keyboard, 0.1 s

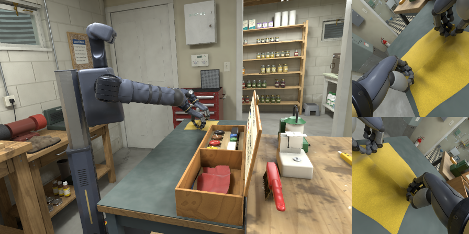R 122 440 1416, 3 100 0, 100 -3 -7, 4, tips 17 44 119, 21 59 123, 4 65 123, -12 65 122, -27 67 110. L 171 439 1590, 2 100 -2, -85 3 53, 0, tips 18 -45 117, 20 -57 121, 4 -64 123, -13 -69 122, -28 -71 109. Base. Camera 432, -2 25 97, 100 7 0

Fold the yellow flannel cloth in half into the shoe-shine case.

R> x4 index 0 -1 0 middle 0 -2 0 L> z8 thumb 1 -14 -4 index -1 9 -2 middle 0 5 -1 ring 0 3 0 little 0 3 0
